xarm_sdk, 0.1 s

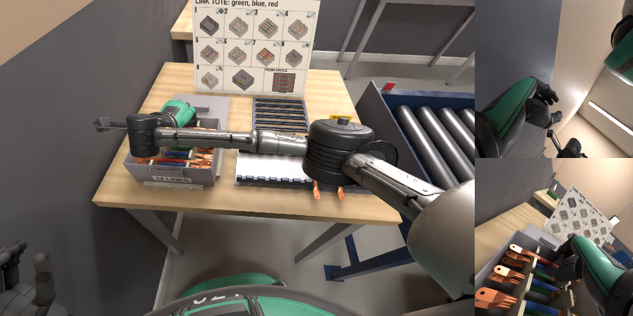R 542 70 70, 33 -9 -94, 89 -31 34, 0, tips 15 36 125, 17 58 126, 6 44 66, -9 40 58, -20 39 53. L 205 245 193, 65 -45 61, -16 -87 -46, 21, tips 15 -29 124, 21 -64 126, 4 -65 125, -12 -65 122, -28 -67 110. Base. Head -10 49. Camera 113 -13 482, 58 -11 -81, -17 -99 1
right.set_servo_cartesian([542.3, 69.7, 69.7, 159.9, -1.4, 71.5])
right.set_gripper_position(3)
right.move_thumb(14.5, 35.9, 125.0)
right.move_index(16.7, 58.3, 126.4)
right.move_middle(6.4, 44.3, 65.7)
right.move_ring(-9.3, 40.2, 58.4)
right.move_little(-20.4, 39.2, 53.3)
left.set_servo_cartesian([204.9, 244.7, 192.7, -37.0, -39.7, -165.0])
left.set_gripper_position(184)
left.move_thumb(15.1, -28.9, 124.3)
left.move_index(21.0, -64.5, 125.6)
left.move_middle(4.1, -65.0, 125.4)
left.move_ring(-12.4, -65.3, 121.7)
left.move_little(-27.8, -67.4, 109.6)
base.move(0.0, 0.0, 0.0)
head.move(-9.6, 48.7)

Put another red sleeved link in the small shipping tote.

right.set_servo_cartesian([542.4, 69.6, 69.5, 159.9, -1.4, 71.4])
right.set_gripper_position(23)
right.move_thumb(14.5, 33.9, 125.0)
right.move_index(16.7, 60.3, 126.4)
right.move_middle(6.4, 44.2, 66.3)
right.move_ring(-9.5, 40.3, 58.0)
right.move_little(-19.7, 39.1, 53.4)
left.set_servo_cartesian([205.0, 244.8, 192.7, -37.0, -39.7, -164.9])
left.move_thumb(15.2, -29.0, 124.4)
left.move_little(-27.8, -67.3, 109.6)
